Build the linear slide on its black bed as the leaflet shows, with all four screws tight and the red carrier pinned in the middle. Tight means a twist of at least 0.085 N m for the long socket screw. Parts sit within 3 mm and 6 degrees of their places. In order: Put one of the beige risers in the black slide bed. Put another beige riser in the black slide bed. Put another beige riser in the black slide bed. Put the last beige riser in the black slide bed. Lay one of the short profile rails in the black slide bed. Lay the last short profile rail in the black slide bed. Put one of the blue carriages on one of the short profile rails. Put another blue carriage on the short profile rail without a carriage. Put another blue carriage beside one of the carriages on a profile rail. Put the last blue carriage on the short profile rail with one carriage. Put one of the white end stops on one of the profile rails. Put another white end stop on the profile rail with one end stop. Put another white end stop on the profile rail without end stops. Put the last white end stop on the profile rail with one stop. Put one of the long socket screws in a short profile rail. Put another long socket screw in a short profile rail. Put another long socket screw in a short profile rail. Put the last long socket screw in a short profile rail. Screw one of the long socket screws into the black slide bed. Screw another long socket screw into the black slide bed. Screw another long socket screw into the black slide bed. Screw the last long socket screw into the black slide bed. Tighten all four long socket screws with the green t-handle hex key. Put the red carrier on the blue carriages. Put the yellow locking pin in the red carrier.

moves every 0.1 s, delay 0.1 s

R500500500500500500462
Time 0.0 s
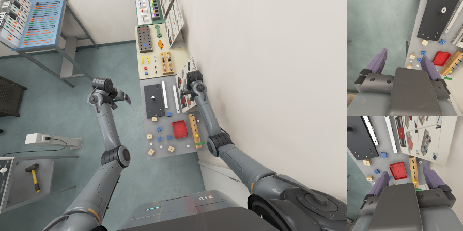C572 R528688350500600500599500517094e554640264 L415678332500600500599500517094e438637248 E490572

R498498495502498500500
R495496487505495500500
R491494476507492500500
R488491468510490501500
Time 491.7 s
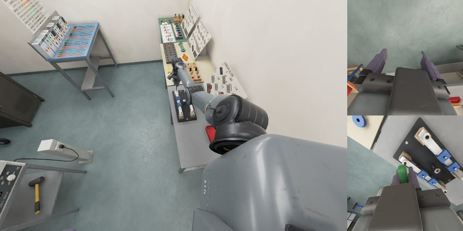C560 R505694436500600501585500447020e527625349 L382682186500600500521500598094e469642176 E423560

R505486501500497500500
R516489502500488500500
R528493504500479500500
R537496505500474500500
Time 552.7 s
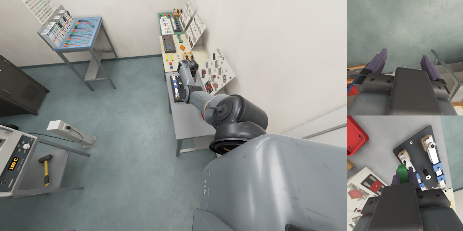C560 R531689433500600503403499524020e522619354 L378677192500600500523500597094e465637181 E423560

R500503499500508501500
R500502499500508501500
R499502499500508500500
R499502499500506500500
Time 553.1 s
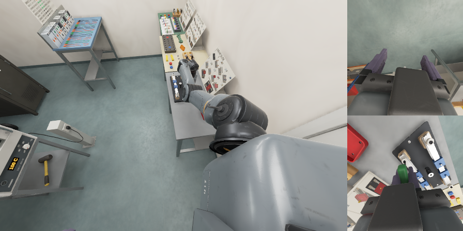C560 R531689433500600503407499536020e522618354 L378677192500600500523500597094e465637181 E423560

hold
hold
R500500500
R500499500
R500497500
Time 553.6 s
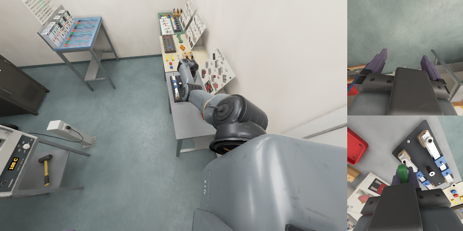C560 R531689433500600503408498538020e521618354 L378677192500600500523500597094e465637181 E423560

R500496500
R499496500501500499500
hold
R500500499
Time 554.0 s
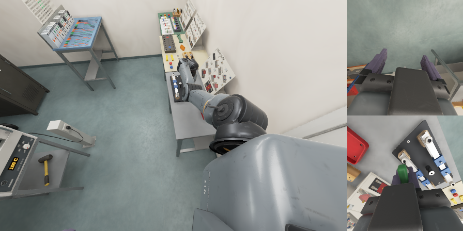C560 R531687433500600504408499538020e521618354 L378677192500600500523500597094e465637181 E423560

hold
R500500500500497500500
R500500500500482500500
R500500500499466499500
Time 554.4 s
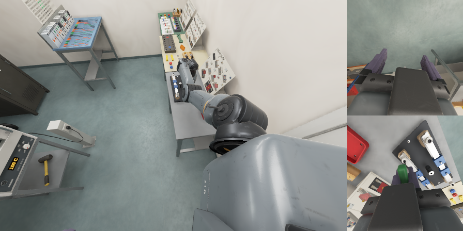C560 R531687433500600504407499536020e521618354 L378677192500600500523500597094e465637181 E423560

R500500500499459498500
R501500500500458499500e512515490
R500500500500458499500
R501500499500458499500
